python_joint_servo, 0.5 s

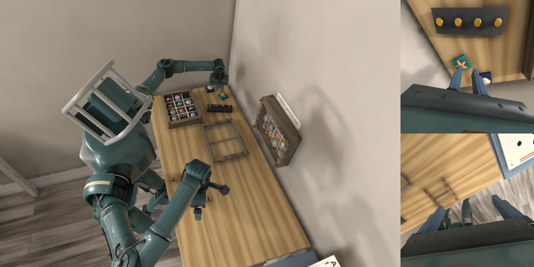R joints 131 54 -102 116 -60 98 -118, 358 -213 321, 0 0 -100, 0 -100 0, 110. L joints 75 75 -79 64 -100 78 -113, 452 636 94, 9 16 -98, -97 22 -5, 23. Torso joints 354. Base. Camera 376 -587 1180, -2 62 -78, 100 4 0
right.servo_j([2.280, 0.934, -1.786, 2.027, -1.040, 1.714, -2.057])
right.gripper.move(0.110)
left.servo_j([1.304, 1.315, -1.386, 1.121, -1.742, 1.360, -1.966])
left.gripper.move(0.023)
torso.move(0.354)
base.move(0.000, 0.000, 0.000)

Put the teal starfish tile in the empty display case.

right.servo_j([2.283, 0.933, -1.785, 2.022, -1.037, 1.718, -2.058])
left.servo_j([1.361, 1.208, -1.450, 0.910, -1.747, 1.315, -2.250])
torso.move(0.352)
